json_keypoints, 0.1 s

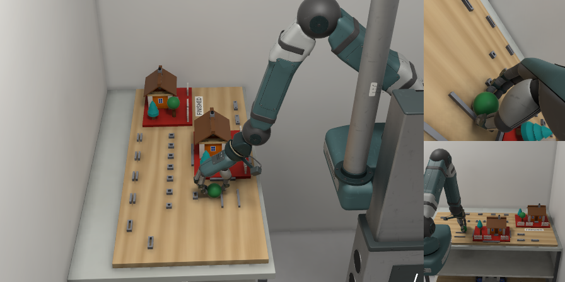R 148 496 49, 18 0 -98, -4 100 0, 37, tips 15 18 125, 24 71 126, 7 70 126. Base. Camera -1079 539 1118, 81 -3 -59, -4 -100 -1
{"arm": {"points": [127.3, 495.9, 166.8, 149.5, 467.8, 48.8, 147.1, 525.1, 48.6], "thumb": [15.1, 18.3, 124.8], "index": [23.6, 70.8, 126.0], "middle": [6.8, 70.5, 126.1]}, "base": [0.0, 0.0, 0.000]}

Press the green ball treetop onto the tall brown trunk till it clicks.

{"arm": {"points": [127.1, 495.5, 168.5, 149.1, 475.8, 50.5, 147.4, 515.9, 50.3], "thumb": [16.1, 33.1, 121.8], "index": [23.1, 66.5, 124.4], "middle": [6.2, 65.4, 123.5]}, "base": [-0.1, 0.0, 0.000]}
